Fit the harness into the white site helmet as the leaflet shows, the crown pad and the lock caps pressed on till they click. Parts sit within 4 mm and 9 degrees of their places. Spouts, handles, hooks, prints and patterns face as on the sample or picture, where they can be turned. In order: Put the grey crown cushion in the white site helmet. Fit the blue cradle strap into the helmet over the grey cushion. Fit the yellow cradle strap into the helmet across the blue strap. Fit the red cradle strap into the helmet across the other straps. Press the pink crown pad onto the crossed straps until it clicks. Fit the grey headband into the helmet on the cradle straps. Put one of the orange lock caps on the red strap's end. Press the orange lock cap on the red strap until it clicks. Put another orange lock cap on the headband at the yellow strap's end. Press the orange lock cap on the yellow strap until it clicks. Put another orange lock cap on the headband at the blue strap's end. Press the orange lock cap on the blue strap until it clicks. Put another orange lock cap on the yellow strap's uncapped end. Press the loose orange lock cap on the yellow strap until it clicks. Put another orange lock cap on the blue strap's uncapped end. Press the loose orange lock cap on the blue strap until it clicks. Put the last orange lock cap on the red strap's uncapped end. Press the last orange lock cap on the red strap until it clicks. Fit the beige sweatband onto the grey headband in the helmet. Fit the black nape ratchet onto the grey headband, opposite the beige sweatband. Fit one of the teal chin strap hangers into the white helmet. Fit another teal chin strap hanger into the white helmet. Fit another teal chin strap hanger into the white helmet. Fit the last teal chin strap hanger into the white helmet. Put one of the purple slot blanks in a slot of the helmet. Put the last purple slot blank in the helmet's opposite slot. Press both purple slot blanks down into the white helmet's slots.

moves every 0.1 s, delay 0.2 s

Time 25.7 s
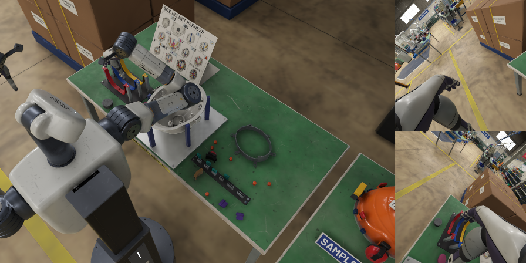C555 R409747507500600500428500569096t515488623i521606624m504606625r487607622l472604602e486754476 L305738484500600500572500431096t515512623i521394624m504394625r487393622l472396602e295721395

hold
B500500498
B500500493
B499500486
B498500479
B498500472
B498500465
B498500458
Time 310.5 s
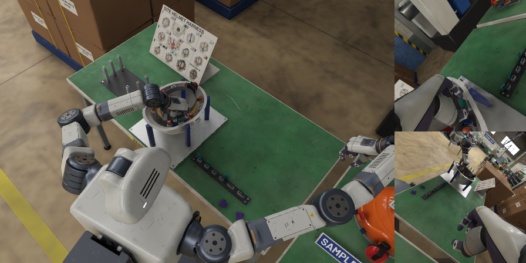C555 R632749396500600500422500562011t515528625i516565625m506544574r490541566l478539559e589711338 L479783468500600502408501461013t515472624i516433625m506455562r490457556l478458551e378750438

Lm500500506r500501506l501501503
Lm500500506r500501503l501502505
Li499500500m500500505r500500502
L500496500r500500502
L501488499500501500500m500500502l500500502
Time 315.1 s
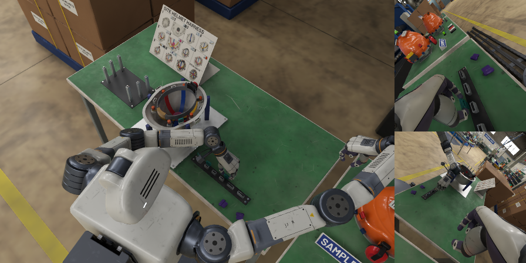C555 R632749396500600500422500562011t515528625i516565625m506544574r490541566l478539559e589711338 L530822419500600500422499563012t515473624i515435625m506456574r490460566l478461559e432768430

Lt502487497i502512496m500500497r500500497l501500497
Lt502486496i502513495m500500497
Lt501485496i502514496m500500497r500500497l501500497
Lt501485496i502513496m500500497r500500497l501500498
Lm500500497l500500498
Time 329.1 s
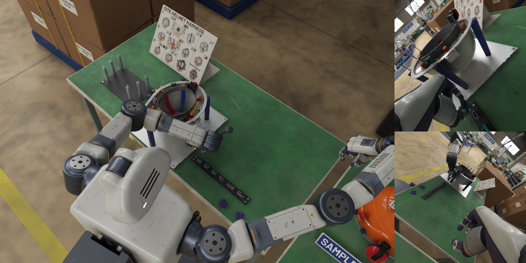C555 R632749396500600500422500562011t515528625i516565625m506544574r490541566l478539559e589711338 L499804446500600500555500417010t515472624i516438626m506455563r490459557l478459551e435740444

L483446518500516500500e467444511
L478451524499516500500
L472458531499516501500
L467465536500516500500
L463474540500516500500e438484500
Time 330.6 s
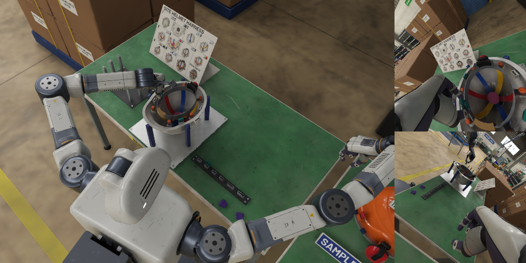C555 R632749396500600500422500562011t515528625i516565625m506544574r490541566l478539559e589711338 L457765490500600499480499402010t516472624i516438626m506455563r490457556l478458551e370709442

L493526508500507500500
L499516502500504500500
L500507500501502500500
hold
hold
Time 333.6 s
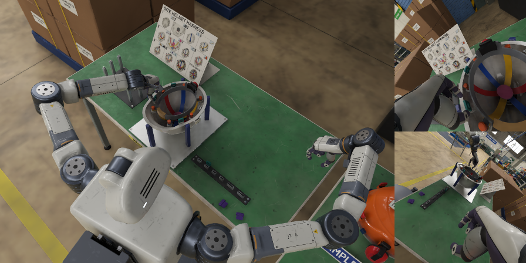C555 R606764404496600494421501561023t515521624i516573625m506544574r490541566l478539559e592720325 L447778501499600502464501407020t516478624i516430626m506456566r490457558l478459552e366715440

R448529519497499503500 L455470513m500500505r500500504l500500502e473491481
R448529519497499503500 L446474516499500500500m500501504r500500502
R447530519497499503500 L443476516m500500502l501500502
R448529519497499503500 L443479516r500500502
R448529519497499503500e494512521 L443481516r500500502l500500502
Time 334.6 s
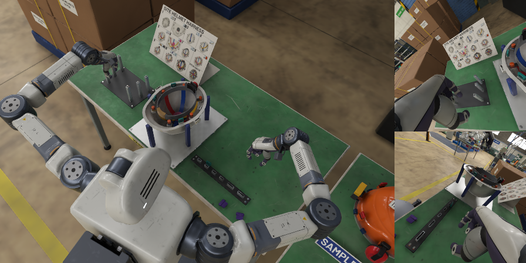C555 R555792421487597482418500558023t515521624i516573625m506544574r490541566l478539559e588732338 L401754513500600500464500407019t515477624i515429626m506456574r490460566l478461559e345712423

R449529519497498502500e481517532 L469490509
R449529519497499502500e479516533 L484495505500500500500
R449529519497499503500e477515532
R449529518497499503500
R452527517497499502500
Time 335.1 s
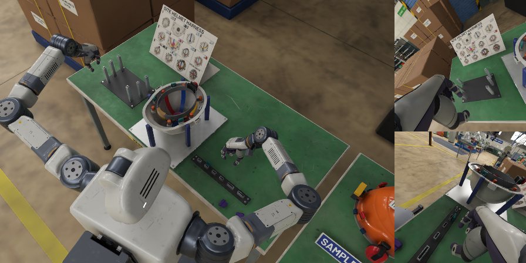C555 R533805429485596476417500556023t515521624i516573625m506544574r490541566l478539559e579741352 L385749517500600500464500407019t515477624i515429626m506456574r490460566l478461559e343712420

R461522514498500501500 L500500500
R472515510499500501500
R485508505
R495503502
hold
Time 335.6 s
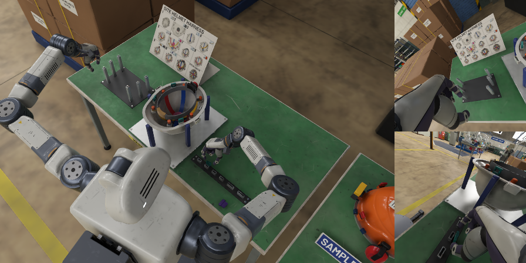C555 R511816436482594472416500555023t515521624i516573625m506544574r490541566l478539559e567748365 L384749517500600500464500407019t515477624i515429626m506456574r490460566l478461559e343713420

R501500500
hold
R501503500
R501508501500500501500
R501512501
R501513500
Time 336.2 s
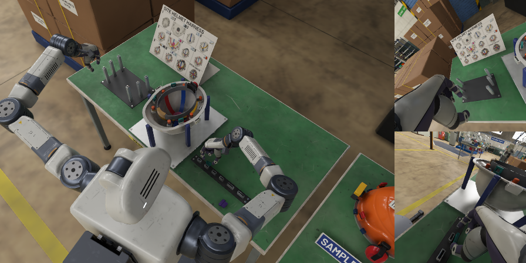C555 R510817436482594472416500555023t515521624i516573625m506544574r490541566l478539559e566749365 L385749517500600500464500407019t515477624i515429626m506456574r490460566l478461559e343713420

R500509500
R500505500
hold
hold
hold
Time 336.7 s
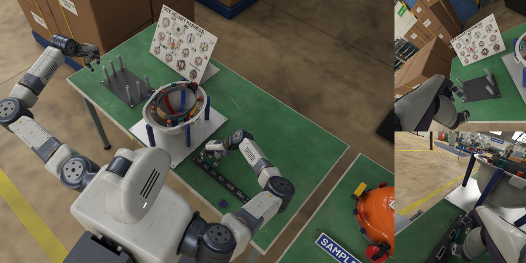C555 R510822436481594472416499555023t515521624i516573625m506544574r490541566l478539559e564752366 L385749517500600500464500407019t515477624i515429626m506456574r490460566l478461559e343713420

Rt500504500i500496500
hold
Rt500504500
Rt499503500i499496500
Rt499503500
Ri500496500
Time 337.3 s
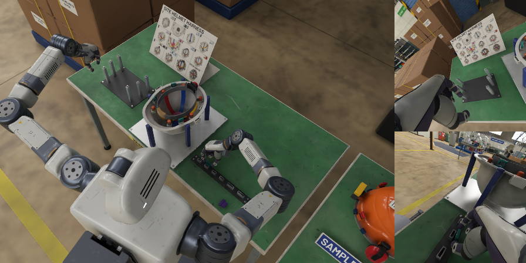C555 R510822436481594472416499555017t515525624i516570625m506544574r490541566l478539559e564752366 L385749517500600500464500407019t515477624i515429626m506456574r490460566l478461559e343713420

Rt500503500i500496500
Rt500503500i500496500
Rt500503500i500496500
Rt500501500i500498500
Rt501506499i501493498m500500498r500500498l501500499
Rt502512497i502488496m500500497r500500497l501501497
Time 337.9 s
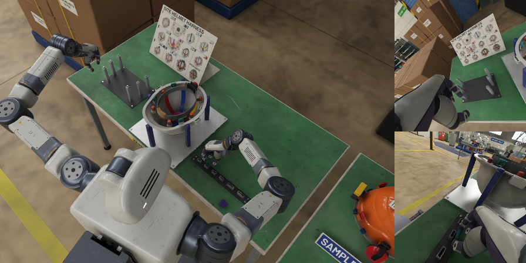C555 R510822436481594472416499555011t515528624i515565626m506544574r490541566l478539559e564752366 L385749517500600500464500407019t515477624i515429626m506456574r490460566l478461559e343713420

Rt501513496i502487496m500500497
Rt501515496i502487496m500500497r500500497l501500497
Rt501514496m500500497r500500497l501500498
Rm500500497l500500498
Rm500500497r500500497l500500498
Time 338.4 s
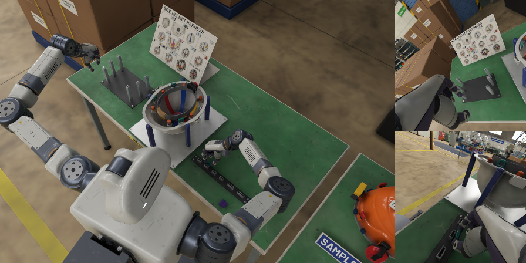C555 R510822436481594472416499555010t515529624i516563625m506544570r490541562l479539556e564752366 L385749517500600500464500407019t515477624i515429626m506456574r490460566l478461559e343713420

R500498500500501500500
R500490500500503500500m500500497r500501497l500501498e507491498
R501480501500507500500
R501469503500512500500m500500497r500501498l500501498
R500463505499517500500
R499460510500519500500m500501498r499501498l500501499
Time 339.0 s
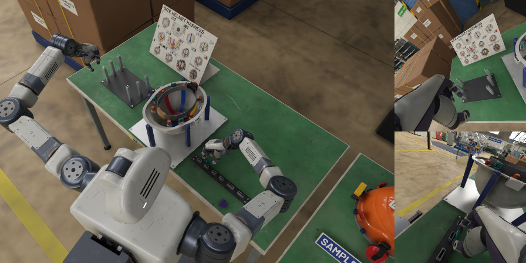C555 R510820436480594472418499557010t515529624i516563625m506544566r490541558l479540553e566750365 L385749517500600500464500407019t515477624i515429626m506456574r490460566l478461559e343713420

R498461514500520500500
R497462519500520500500e509471502
R496464522500520500500
R496466525500520500500
R495468526500520500500
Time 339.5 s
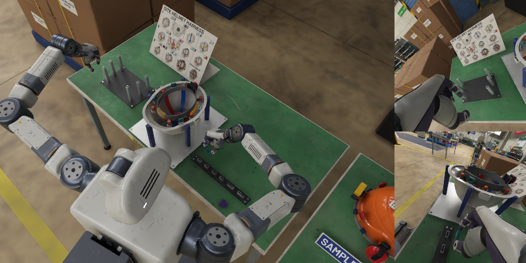C555 R509801442472594480440500580010t515529624i516563625m506545563r490542556l478542551e574738362 L385749517500600500464500407019t515477624i515429626m506456574r490460566l478461559e343713420

R495470529500520500500
R494472530500520500500
R494473532500520500500e488472519
R494474533500520500500e485472520
R494475534500520500500e482475521
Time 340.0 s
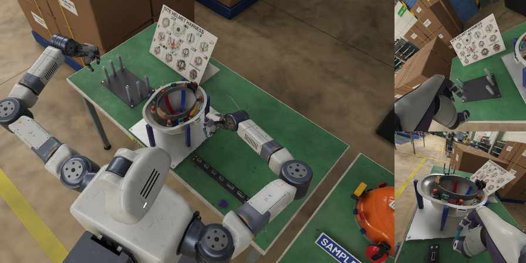C555 R507785455467594490469500595010t515529624i516563625m506545563r490542556l478542551e572726368 L385749517500600500464500407019t515477624i515429626m506456574r490460566l478461559e343713420

R494477534500521500500e479478522
R494480535500521500500e477482521
R493481536500520500500e473485523
R493486536500519500500e470490524
R493492535500518500500e468492523
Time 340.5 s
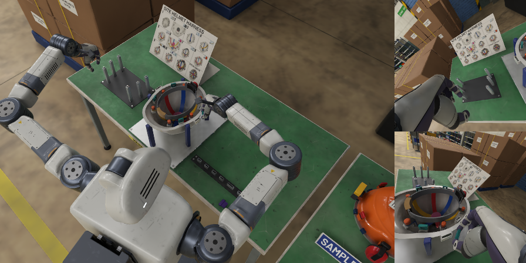C555 R503774472466594501503500600010t515529624i516563625m506545563r490542556l478542551e563714378 L385749517500600500464500407019t515477624i515429626m506456574r490460566l478461559e343713420

R494504528500516500500e472501519
R496514520500515500500e476506516
R498520511500512500500
R500518505501508500500
R500511501501504500500
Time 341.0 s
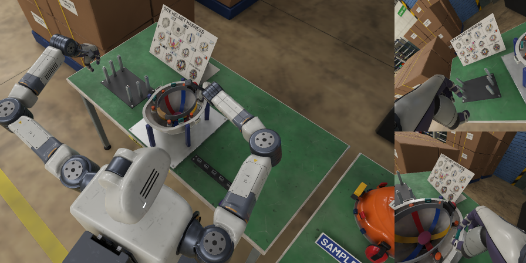C555 R500771486467594509529501596010t515529624i516563625m506545563r490542556l478542551e549712387 L384749517500600500464500407019t515477624i515429626m506456574r490460566l478461559e343713420

R500505500
hold
hold
hold
R500501500500501499500
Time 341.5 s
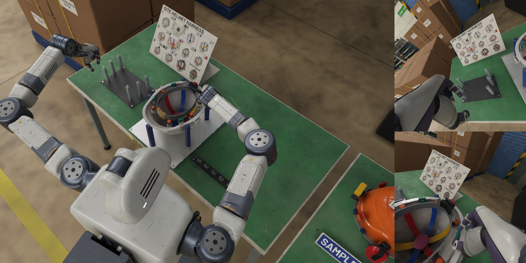C555 R500777489468594513538500592010t515529624i516563625m506545563r490542556l478542551e547715389 L385749517500600500464500407019t515477624i515429626m506456574r490460566l478461559e343712420

R501503500501502499500
R500505500501502499500
R500507500
R500507500500501500500t503514496r500501500
R501506500
R500506500
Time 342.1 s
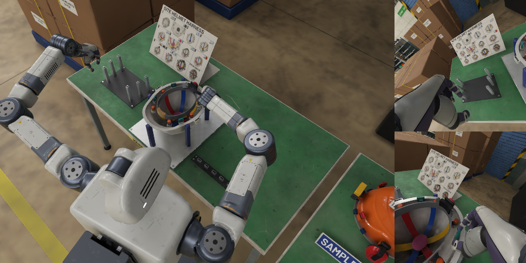C555 R500779489469594515540499592010t515529624i516563625m506545563r490542556l478542551e547715389 L385749517500600500464500407019t515477624i515429626m506456574r490460566l478461559e343712420

R500506500
R500507500
R500507500
R500505500
R500503500
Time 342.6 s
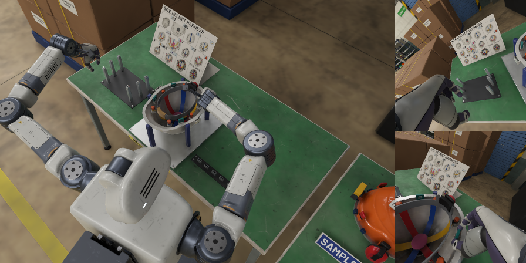C555 R500782489469594515541499591010t516529624i516563625m506545563r490543556l478542551e546717389 L385749517500600500464500407019t515477624i515429626m506456574r490460566l478461559e343712420

hold
hold
Rt500508498i501493498
Rt500501500i500499500
Rt500498500i500502500
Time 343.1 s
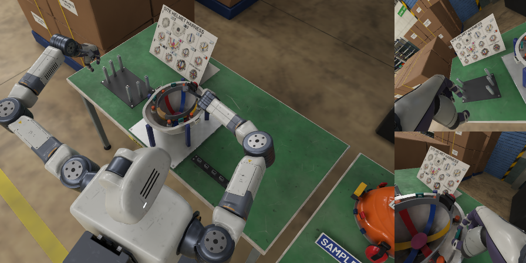C555 R500783489469594515541499591010t516529624i516563625m506545563r490543556l478542551e546718389 L385749517500600500464500407019t515477624i515429626m506456574r490460566l478461559e343712420

R500500500t500496500i500504500
Rt500496500
hold
Rt500498500i500502500m500499505r500498504l500499503
Rm500498507r500499503
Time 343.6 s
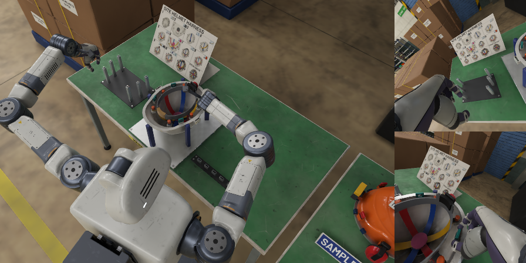C555 R500783489469594515541499591016t516526624i516567625m506545563r490543556l478542551e546718389 L385749517500600500464500407019t515477624i515429626m506456574r490460566l478461559e343712420

Rt499499500i499502500m500498508r500497504l501498506
Rm500500506r500499505
R500496500m500500502l500500503
R500486500500500499500m500500502r500501503l500500502e501489500
R504476497m500501502r500500502e505480497
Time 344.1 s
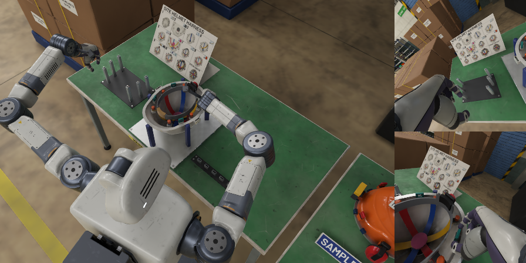C555 R500783489469594515541499591018t515524624i515570625m506543571r490540561l478539557e546718389 L385749517500600500464500407019t515477624i515429626m506456574r490460566l478461559e343712420

R510471490499500497500m500501502r500500502e511475493
R520471480498500496500l501500501
R529471472497500494500r500500501
R536474466496500494500
R538477463496500494500e532475471
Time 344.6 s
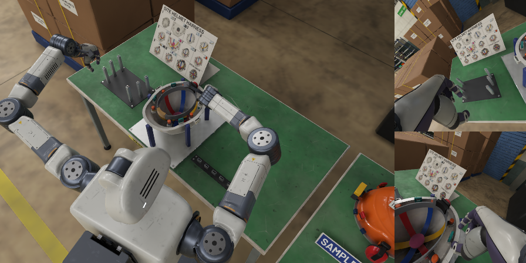C555 R504773485473595514541498591019t515524624i515571625m506544574r490540565l478539559e550710386 L384749517500600500464500407019t515477624i515429626m506456574r490460566l478461559e343713420

R539480461496500494500e532476467
R540481461496499493500e530478466
R540483461496499493500e528481464
R540483461496500494500e526483463
R540484461496500494500e524485462
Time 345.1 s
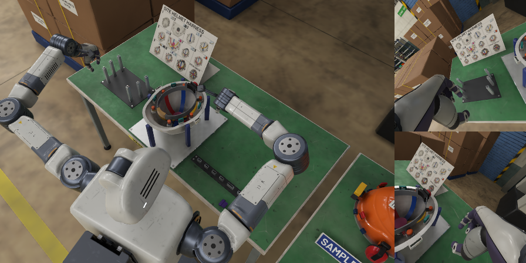C555 R521763470482598510541499591019t515524624i515571625m506544574r490540566l479539559e566698372 L385749517500600500464500407019t515477624i515429626m506456574r490460566l478461559e343713420

R540484461496500494500e522485460
R539485462496500493500
R539484462497500493500
R534486467497500494500
R527490474497500496500
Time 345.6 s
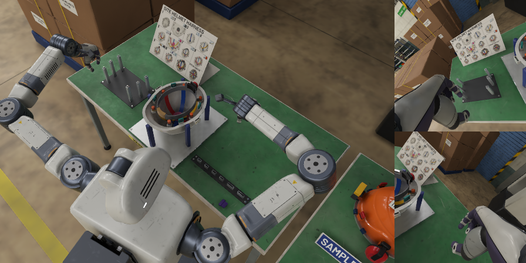C555 R543754449494600504540499591019t515524624i515571625m506544574r490540566l479539559e578691354 L385749517500600500464500407019t515477624i515429626m506456574r490460566l478461559e343713420

R517494484
R508497493
hold
hold
R499500500500500499500
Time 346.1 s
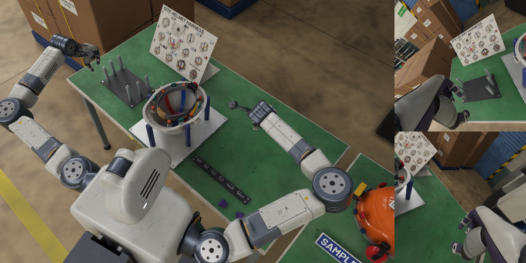C555 R555749438499600501540500591019t515524624i515571625m506544574r490540566l479539559e584690341 L385749517500600500464500407019t515477624i515429626m506456574r490460566l478461559e343713420

hold
hold
hold
B501503493
B502507481
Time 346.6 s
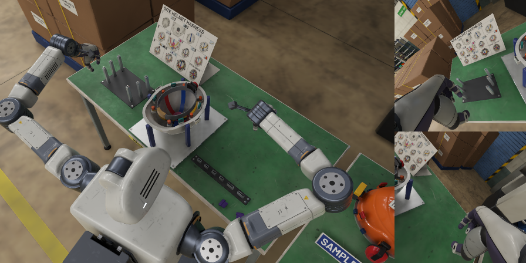C555 R555749438500600501540499592019t515524624i515571625m506544574r490540566l479539559e583689341 L385749517500600500464500407019t515477624i515429626m506456574r490460566l478461559e343713420

B503513465
B504519451
B505524440
B505528431
B504531425
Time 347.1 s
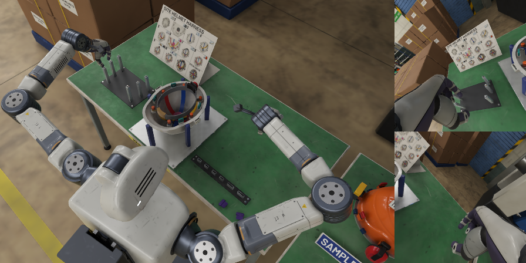C555 R561749431500600501548499588019t515524624i515571625m506544574r490540566l479539559e581689333 L398749525500600500456500410019t515477624i515429626m506456574r490460566l478461559e348713433

B502531424
R500500500 B501530426
B499528431
B497525439
B497520449
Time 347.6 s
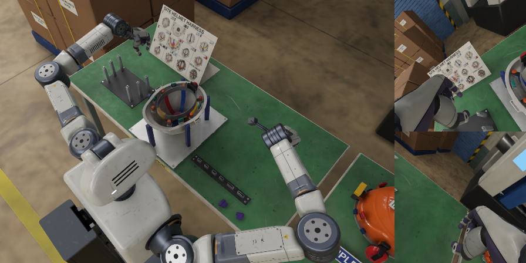C555 R573749409501600501569499572019t515524624i515571625m506544574r490540566l479539559e566689308 L440749542500600500434500425019t515477624i515429626m506456574r490460566l478461559e368713466

B498515462
B498509476
hold
hold
hold
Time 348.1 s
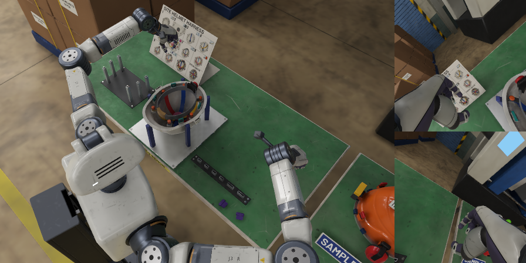C555 R576750392501600501580499559019t515524624i515571625m506544574r490540566l479539559e552689294 L467749545500600500422500437019t515477624i515429626m506456574r490460566l478461559e383713482

hold
hold
hold
Lt500505501i500493501
Lt500516502i500481501
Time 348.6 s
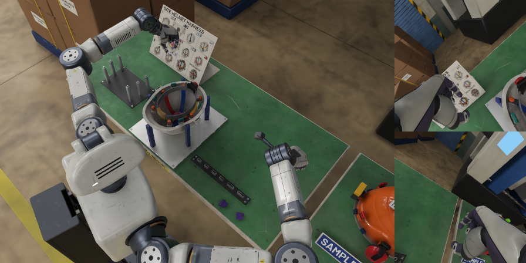C555 R576750392501600500581499559019t515524624i515571625m506544574r490540566l479539559e552689294 L467749545500600500422500437019t515477624i515429626m506456574r490460566l478461559e383713482

Lt500528500i500472499
Lt500528498i500474497
Lt500520497i500484497
hold
hold
